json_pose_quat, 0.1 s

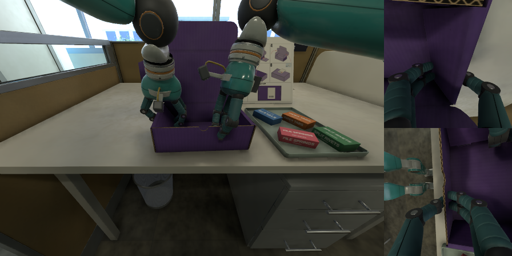R 442 -68 56, -21 22 -95, 98 4 -20, 0, tips 0 -8 144, 12 5 146, -12 6 145. L 528 81 39, 31 10 -95, -5 99 9, 41, tips 0 24 145, 12 -35 146, -12 -33 147. Base. Head 0 32. Camera 190 0 224, 85 0 -53, 0 -100 0
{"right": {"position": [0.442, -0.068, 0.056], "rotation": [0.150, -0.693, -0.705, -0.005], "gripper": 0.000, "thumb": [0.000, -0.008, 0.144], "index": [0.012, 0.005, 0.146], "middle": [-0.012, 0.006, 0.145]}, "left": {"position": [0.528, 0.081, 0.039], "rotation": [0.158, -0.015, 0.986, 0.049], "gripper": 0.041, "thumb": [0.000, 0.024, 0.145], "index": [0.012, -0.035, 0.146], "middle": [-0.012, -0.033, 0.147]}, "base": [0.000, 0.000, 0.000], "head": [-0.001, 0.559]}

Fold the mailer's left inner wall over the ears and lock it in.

{"right": {"position": [0.441, -0.069, 0.049], "rotation": [0.151, -0.693, -0.705, -0.001], "thumb": [0.000, 0.016, 0.130], "index": [0.012, -0.012, 0.137], "middle": [-0.012, -0.009, 0.138]}, "left": {"position": [0.529, 0.085, 0.034], "rotation": [0.236, -0.007, 0.969, 0.067], "gripper": 0.033, "thumb": [0.000, 0.020, 0.144], "index": [0.012, -0.029, 0.146], "middle": [-0.012, -0.029, 0.146]}}
